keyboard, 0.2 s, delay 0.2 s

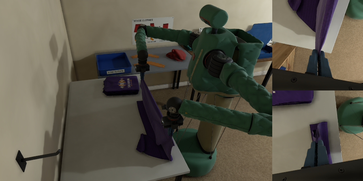R 52 814 1360, 0 100 0, 97 0 23, 3. L 198 816 743, 0 100 1, 97 0 23, 4. Base. Camera 1068, 0 57 82, 100 0 0

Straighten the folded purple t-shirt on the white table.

R> d2 r2 x3 L> d3 r3 w1 x2
